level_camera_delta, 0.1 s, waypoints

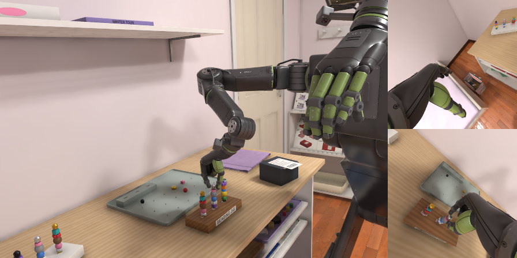R 35 398 918, 0 100 0, -78 0 62, 8, tips 13 30 125, 18 62 126, 7 44 71, -10 41 63, -21 41 57. L 213 108 458, 0 100 0, 85 0 53, 96, tips 15 12 123, 21 -106 124, 4 -106 125, -13 -107 122, -28 -104 102. Base. Camera 511, -2 22 97, 100 7 0

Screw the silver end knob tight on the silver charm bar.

R500500500499500500493t489506500i510495500m500500499r500500500l499500499 L500500501500500500500 B500500501
